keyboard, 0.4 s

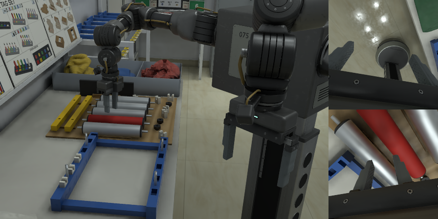R -193 579 1362, 0 100 0, 51 1 86, 38. L 178 358 591, 0 100 0, -68 0 73, 110. Base. Camera 691, 1 39 92, 100 -3 0

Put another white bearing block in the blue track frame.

R> d22 f2 w94 e8
